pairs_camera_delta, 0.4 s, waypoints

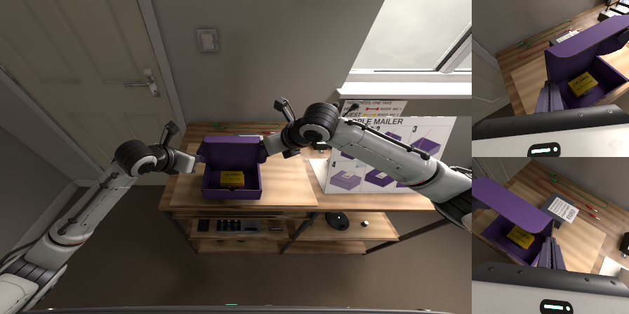R 103 -16 557, -23 20 95, 91 -31 28, 2. L -132 4 579, 30 1 95, 91 32 -29, 2. Base. Head 0 47. Camera 571, 0 -68 -73

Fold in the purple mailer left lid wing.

R: position x=-19 y=+7 z=-3 rotation rx=+1.1 ry=+16.4 rz=+18.3 grip=-2 | L: position x=+20 y=+6 z=-2 rotation rx=+1.4 ry=-15.7 rz=-18.2 grip=-2 | head pan=-0.1 tilt=+0.0
